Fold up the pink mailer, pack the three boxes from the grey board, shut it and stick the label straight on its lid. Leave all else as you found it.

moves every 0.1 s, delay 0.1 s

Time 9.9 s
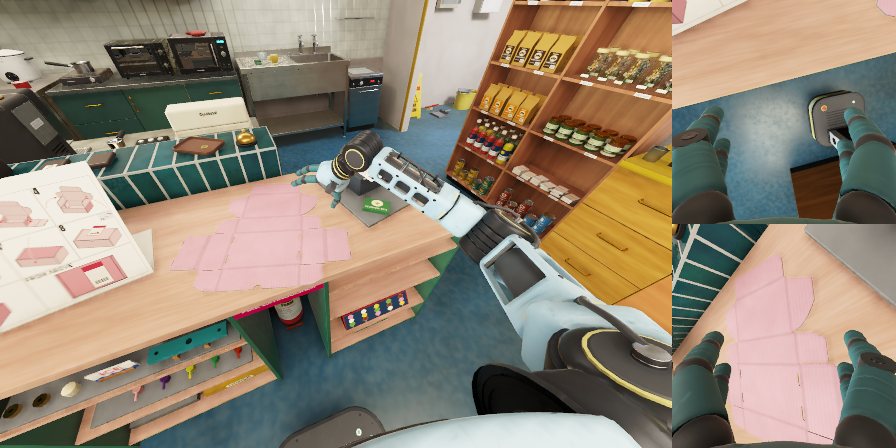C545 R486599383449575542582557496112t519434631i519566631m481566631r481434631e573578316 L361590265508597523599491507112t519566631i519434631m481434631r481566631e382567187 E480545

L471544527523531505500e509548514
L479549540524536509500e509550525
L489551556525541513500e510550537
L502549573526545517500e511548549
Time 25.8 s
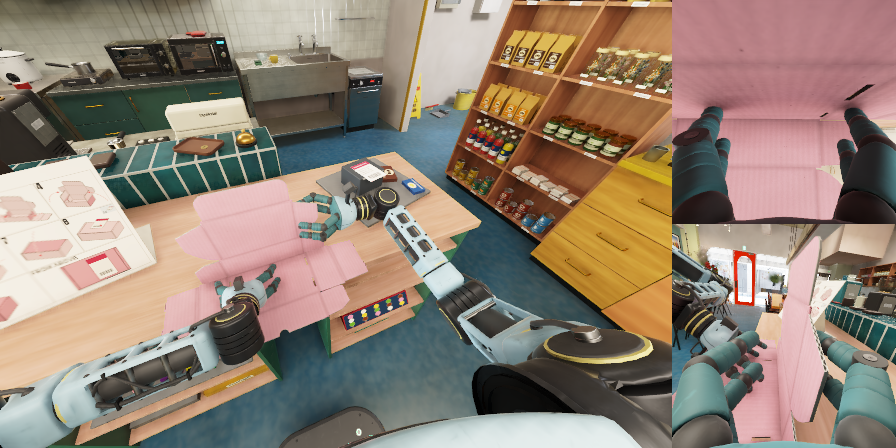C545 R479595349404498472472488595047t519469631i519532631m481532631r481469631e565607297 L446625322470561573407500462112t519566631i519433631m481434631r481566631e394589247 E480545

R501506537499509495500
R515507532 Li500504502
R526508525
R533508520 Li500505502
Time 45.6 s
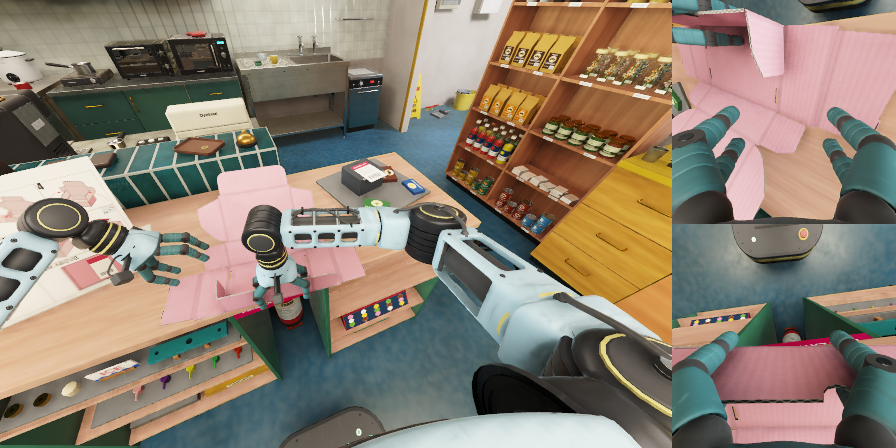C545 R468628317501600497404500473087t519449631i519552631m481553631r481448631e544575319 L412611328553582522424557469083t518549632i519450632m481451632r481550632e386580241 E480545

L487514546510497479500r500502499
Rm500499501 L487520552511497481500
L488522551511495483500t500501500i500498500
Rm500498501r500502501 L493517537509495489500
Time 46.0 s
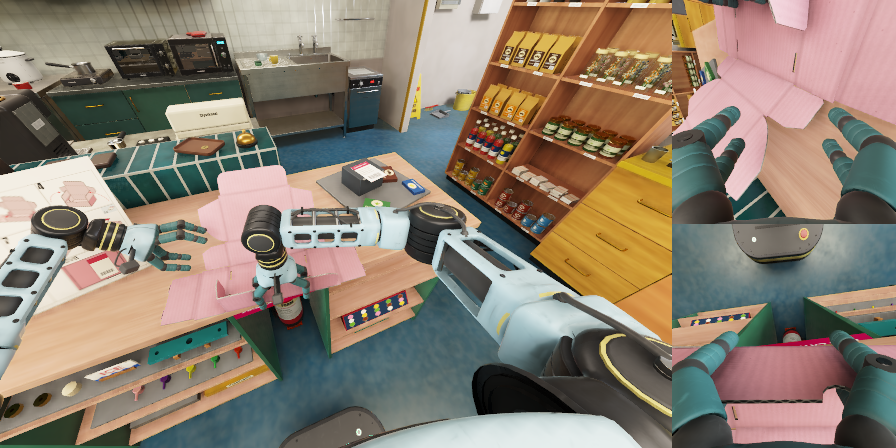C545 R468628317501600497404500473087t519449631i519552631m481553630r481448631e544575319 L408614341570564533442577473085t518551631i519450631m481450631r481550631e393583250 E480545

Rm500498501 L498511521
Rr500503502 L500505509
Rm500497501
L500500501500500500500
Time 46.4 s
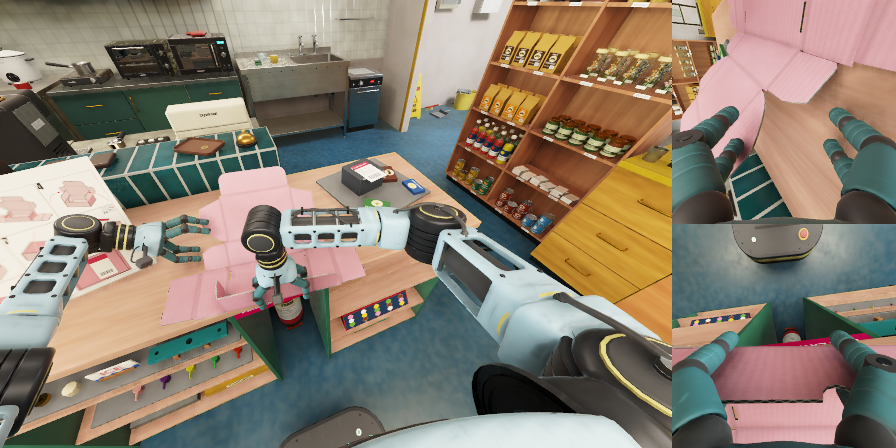C545 R468628317501600497404500473087t519449631i519552631m481553631r481448631e544575319 L406618350574554540451584477086t518551631i519449631m481449631r481551631e400580261 E480545

Rt500499499
L501500500
Rm500496501
Ri500499500 L502500501
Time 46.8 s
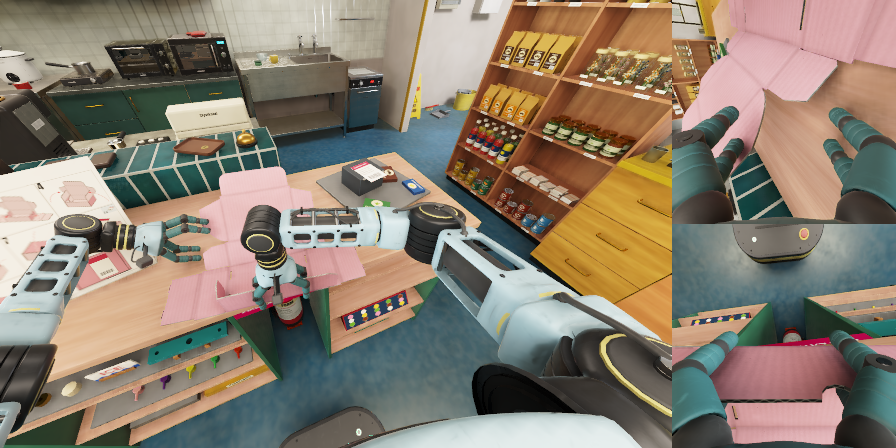C545 R468628317501600497404500473088t519448630i519552631m481553631r481448631e544575319 L406618351574554540452584477086t518551631i519449631m481449631r481551631e400579261 E480545

Rt500500501 L509500503499501500500
Rr500504501 L516500504499502499500
Rt500501501 L521497503499503499500
L523493499499503498500
Ri500501500m500495501 L523487494499502499500
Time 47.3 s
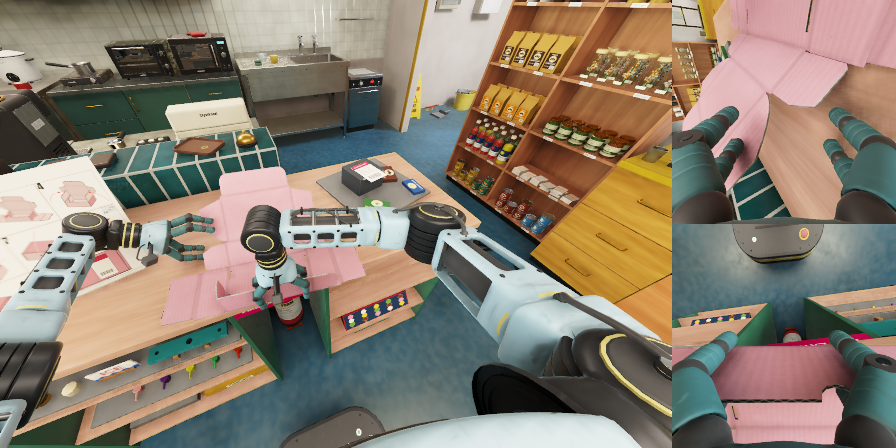C545 R468628317501600497404500473087t519448631i519551631m481553631r481448631e544575319 L410618351575553538452585477086t518551631i519449631m481449631r481551631e401580262 E480545

L521482488
Rm500495502 L521480484
Rm500494502 L523479483e484511475
Rr500505501 L528482485
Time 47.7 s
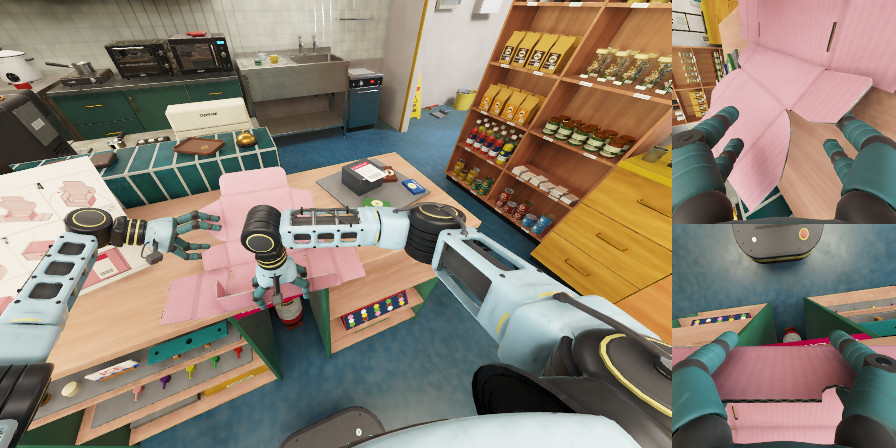C545 R468628317501600497404500473087t519448631i519552631m481553631r481448631e544575319 L417613349576554537452584477087t518552631i519449631m481449631r481551631e398584256 E480545

Rr500505500 L531486487
L532491486500497499500
L532496484500493499500t501498500
Rm500494501r500506501 L532499482500490499500
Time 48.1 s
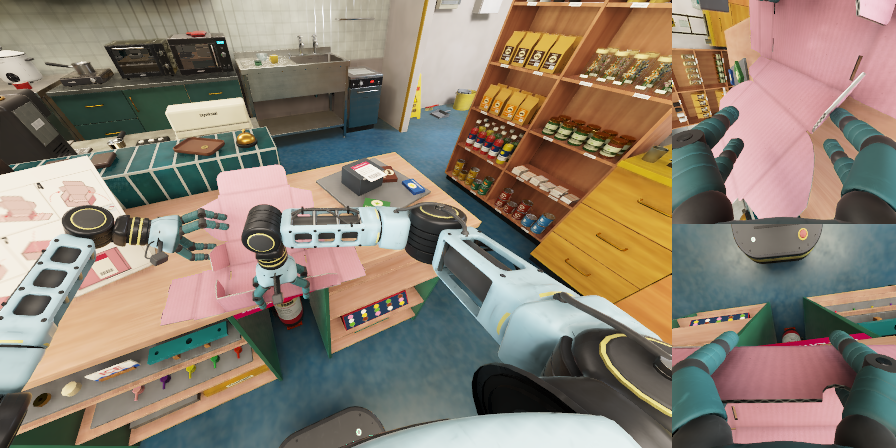C545 R468628317500600497404499473087t519448631i519552631m481553631r481448631e545575319 L425608344576554537452584477087t518552631i519449631m481449631r481551631e394587249 E480545

Rm500493501 L532500482500489499500
L532503491500492499500t500499501
Rt500500499 L530508502
L525511509
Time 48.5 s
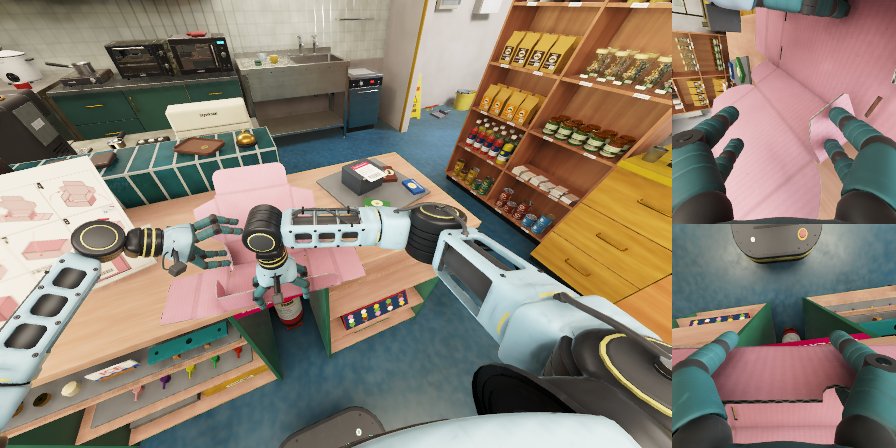C545 R468628317500600497404499473087t519448631i519552631m481552631r481447630e545575319 L435608339571554546455584471086t519550631i519449631m481449631r481552631e392592239 E480545

L519513512t500501500
Rm500493501r500507502 L513513511r500498500
L509512510
Rm500492501 L506509507
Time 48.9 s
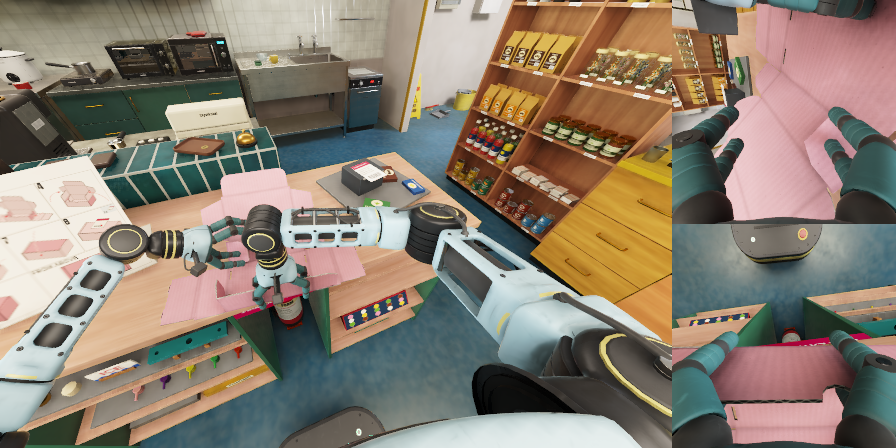C545 R468628317500600497404499473087t519449630i519552631m481552631r481447630e544575319 L441611342571553546455585471086t519551632i519449631m481449631r481552631e395594242 E480545

Rr500508502 L503505504
Rt500500501 L494493495r500500501
L484481486
Rr500508502 L471479481
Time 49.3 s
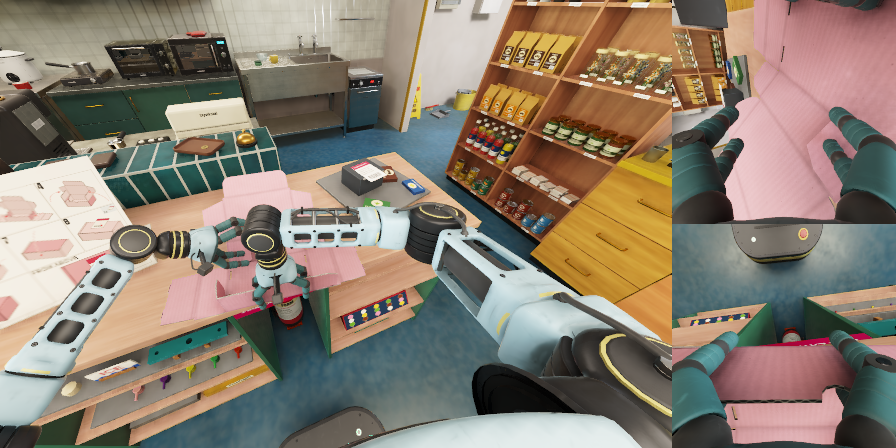C545 R468628317501600497404500473087t519449631i519552631m481553631r481448631e544575319 L442613343571553547456585471086t519551632i519449631m481449631r481550631e396594243 E480545

Rm500491502r500508502 L462483481499500499500
L467489487494499496500e487489490
Rr500509502 L476491494488497491500
L486492499483496488500
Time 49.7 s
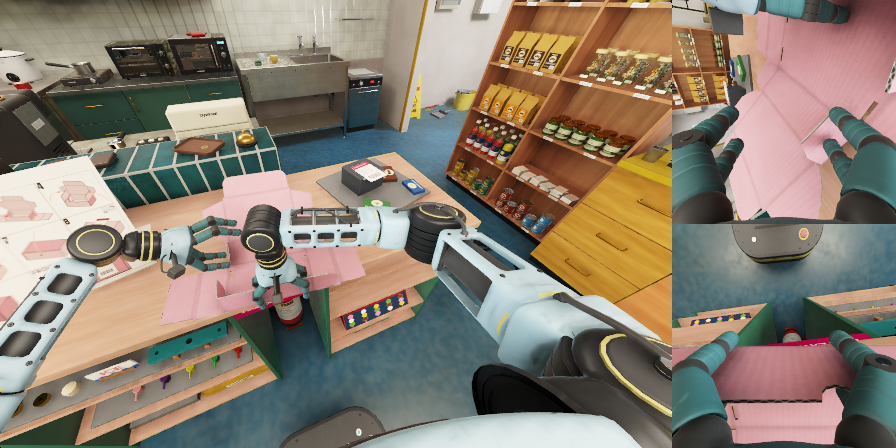C545 R468628317501600497404500473087t519448631i519552631m481553631r481448631e544575319 L432607338571553546457585469086t519551632i519449631m481449631r481551632e391591237 E480545

Rm500491502 L491493501480496486500r500500499
Rm500490502 L492493502480496486500
L493493502479496486500
L492493502479495486500
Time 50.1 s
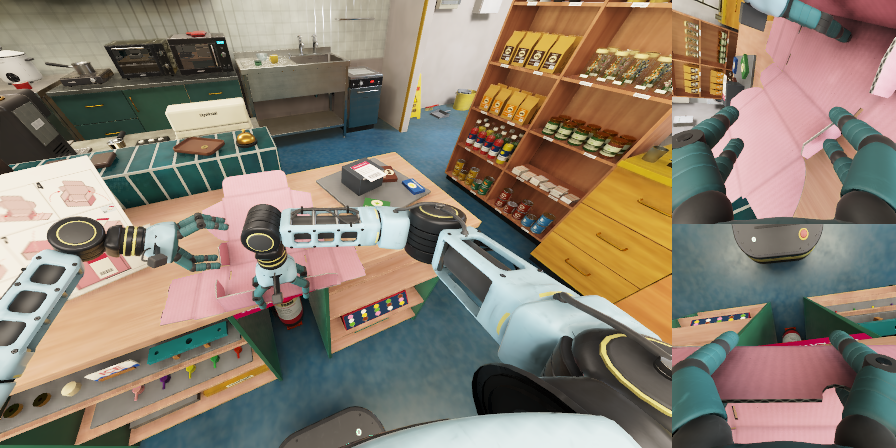C545 R468628317501600497404500473087t519449631i519552631m481553631r481448631e544575319 L428604337577551539470582451086t519551632i519449631m481449631r481550631e390589241 E480545

L493493502479495486500
Rr500510501 L493494502479495486500
Rt500500499m500489501 L495495503480496486500
L496497503480496486500
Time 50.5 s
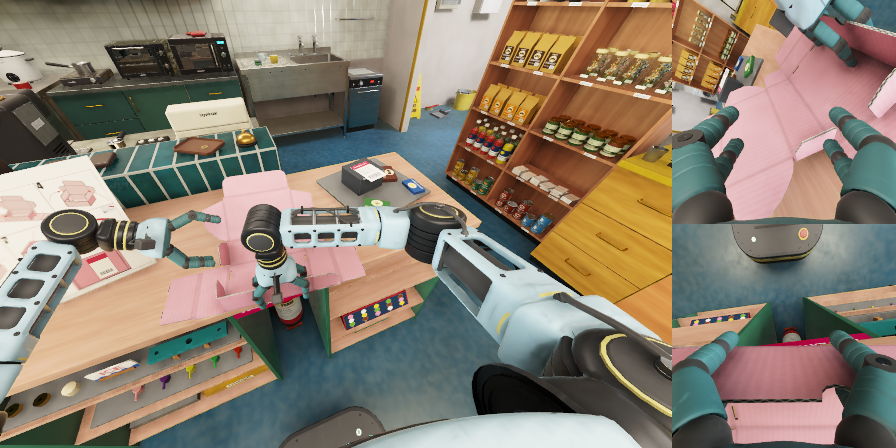C545 R468628317501600497404500473087t519449631i519552631m481553631r481448631e544575319 L425602337583546531488570430086t519551632i519449631m481449631r481550631e392586246 E480545

L497499504480495486500
L499500504479495486500
L499500504479495486500
L500500504479495486500
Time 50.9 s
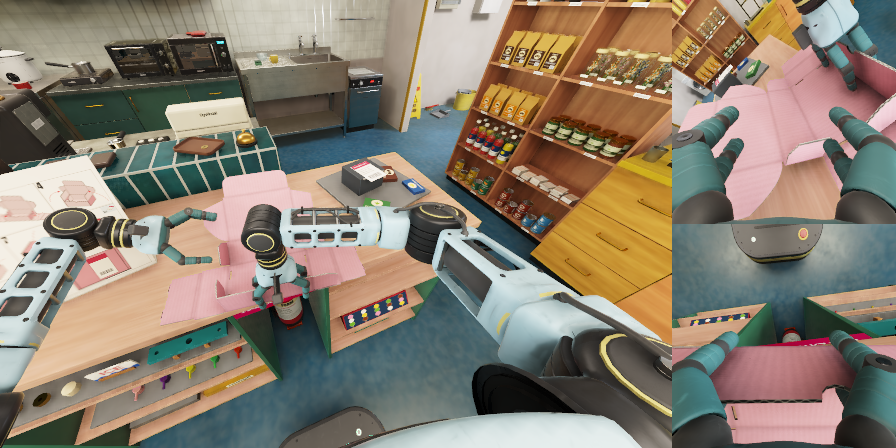C545 R468628317501600497404500473087t519449631i519552631m481552631r481447631e544575319 L424601338588539527500556417086t519551632i519449631m481449631r481551631e394586250 E480545

Rm500488502r500511502 L499500504479496486500
Rt500499501 L499500504479496486500
L499501504480495486500
L500501504480495486500
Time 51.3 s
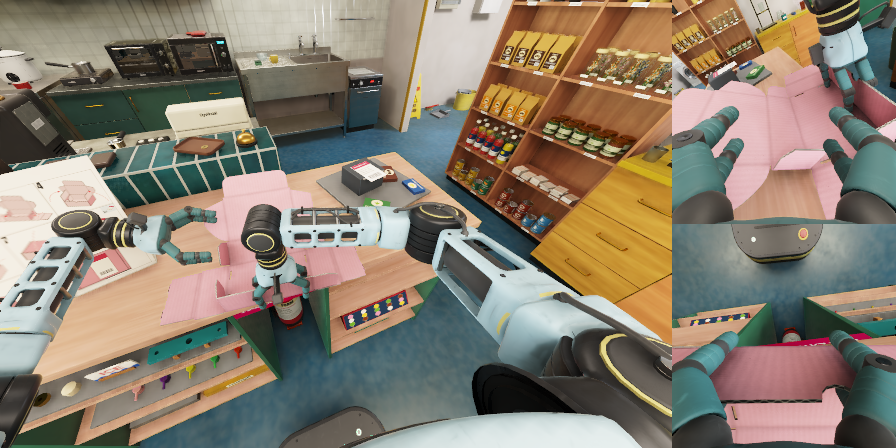C545 R468628317501600497404500473087t519448631i519552631m481552631r481448631e544575319 L424601339593530523512534407086t519551632i519449631m481449631r481551631e397584254 E480545

L501502504480495486500
Rr500512502 L503504505479496486500
Rt500502500i500496501m500492501r500508501 L506507506479496486500
Rt500506500i500490501m500489501r500511501 L508509506479495486500
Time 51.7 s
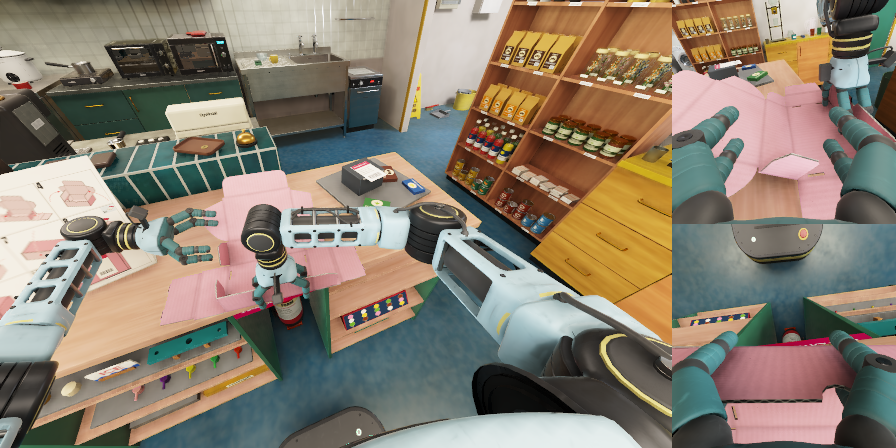C545 R468628317501600497404500473088t519448631i519552631m481552631r481448631e544575319 L424601340595520522520510403086t519551632i519449631m481449631r481551631e400584258 E480545

Rt500508501i500487501m500485501r500515501 L509510506479495486500
Rt500506500i500492500m500488501r500512501 L508510506479494487500
Rt500501500i500499500m500491501r500509501 L508509506480494487500
Rt500498500i500504500m500493501r500507501 L506507505486495491500
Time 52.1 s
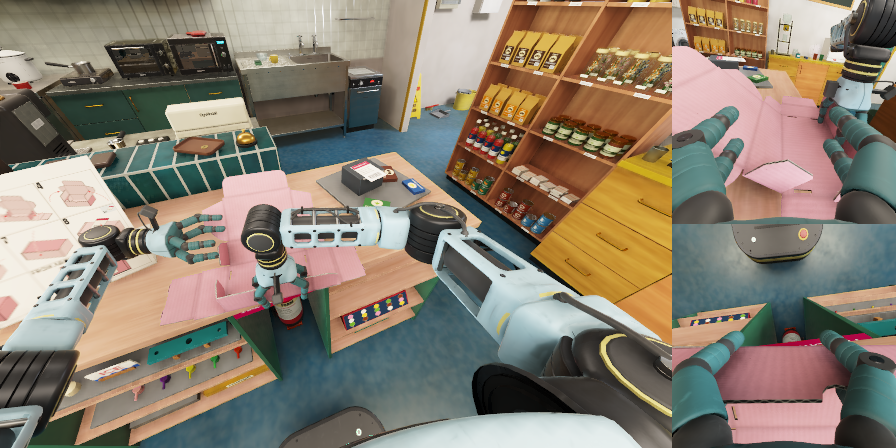C545 R468628317501600497404500473071t519455632i519542632m481552631r481448631e544575319 L426604342597510523525483405086t519551632i519449631m481449631r481551631e404584261 E480545

Rt500497500i500505500m500494501r500505501 L504504503492497495500
Rt500497500i500505500m500496501r500504501
Rt500497500i500504500
Rm500497501r500503501
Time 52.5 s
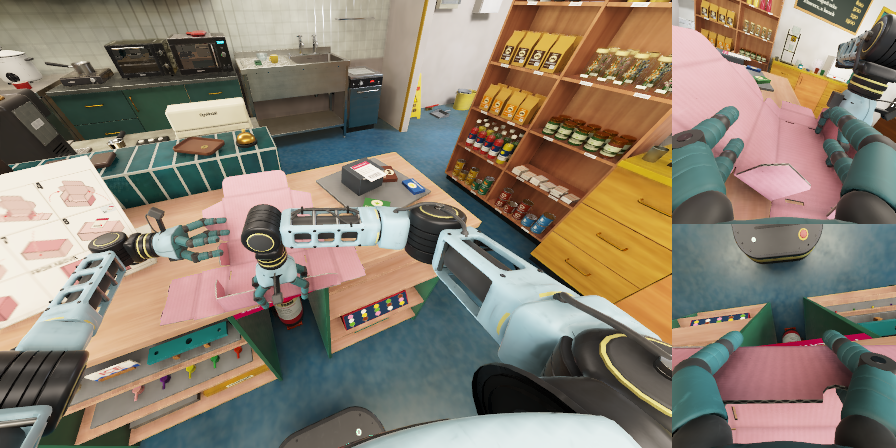C545 R468628317501600497404500473077t519452632i519546632m481552630r481448630e544575319 L427606344596506526527470409086t519551632i519449631m481449631r481551631e405586261 E480545

Ri500503499
Rr500502501
Rm500498501
hold
Rt500499499 L501500501
Ri500501500
hold
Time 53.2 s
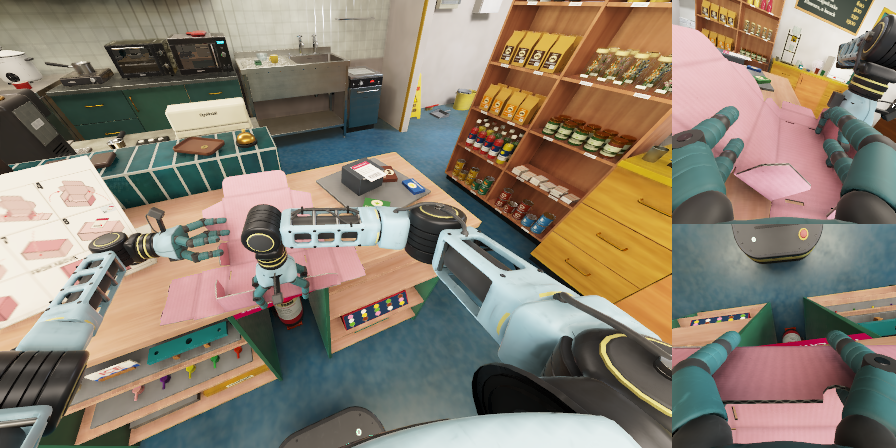C545 R468628317501600497404500473083t519450631i519549631m481553631r481448630e544575319 L427606344596506527527470409086t519551632i519449631m481449631r481551631e405586261 E480545

hold
Ri500501500
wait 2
L503507497500501499500
L504513493
L504515490
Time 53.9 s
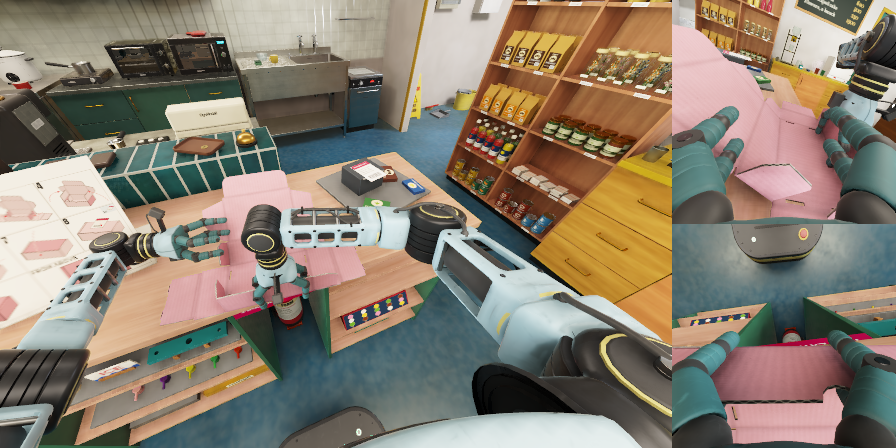C545 R468628317501600497404500473084t519450631i519550631m481553631r481448630e544575319 L427606344596506526527470409086t519551632i519449631m481449631r481551631e405586262 E480545

L504511489500501500500e494510488
L504503486e488512480
L505495483
L506493480502500500500
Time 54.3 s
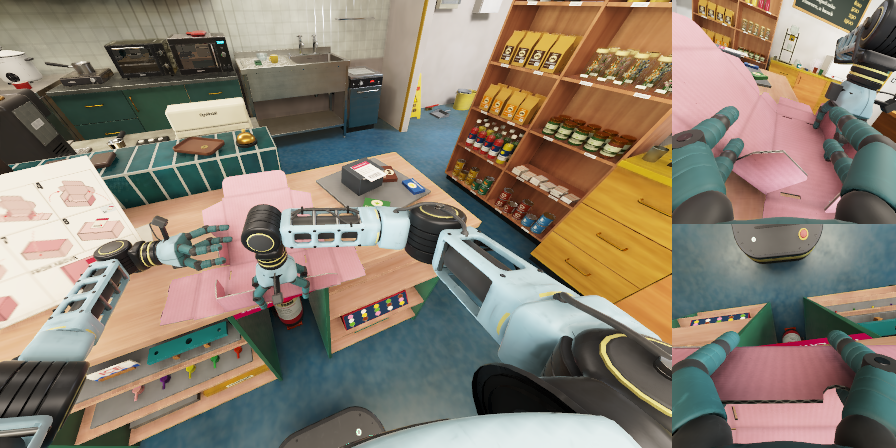C545 R468628317501600497404500473084t519450631i519550631m481553631r481448630e544575319 L428610340597505525526470408086t519551632i519449631m481449631r481551631e404589258 E480545

L507493478504500501500
L507496477506500501500m500503501
L508498476507501502500
L507501476507501502500m500504501
